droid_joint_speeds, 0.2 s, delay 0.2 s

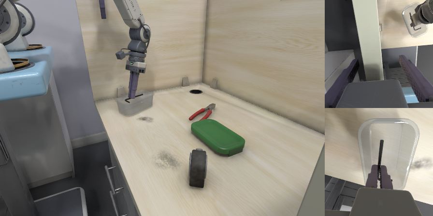R joints -30 52 97 5 46 8, 621 25 63, -25 -8 -97, 31 -95 0, 5. L joints 4 -4 117 0 67 -4, 574 204 363, 0 0 -100, 0 -100 0, 80. Torso joints 705. Camera 419 -707 340, 38 83 -41, 90 -43 -2

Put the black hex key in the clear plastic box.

[0.00, 0.07, -0.03, 0.00, -0.04, 0.00, 1.00, 0.00, 0.00, 0.00, 0.00, 0.00, 0.00, 0.00, 0.000]
